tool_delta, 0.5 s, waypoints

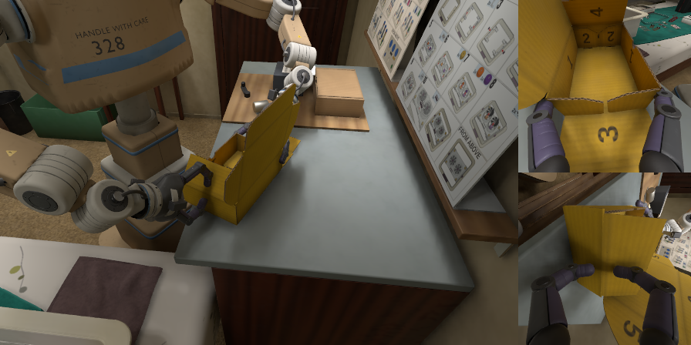R -105 468 457, 53 53 66, 27 -84 47, 25, tips 0 -22 130, 0 19 129. L -4 492 639, -49 47 -73, -83 0 56, 126, tips 0 79 144, 0 -78 143. Base. Camera 535, 0 67 74, 100 -1 0

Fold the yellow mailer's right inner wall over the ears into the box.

R503497514529500496504t500500500i500505504 L497499501501500500499t500460509i500542509 B500500500
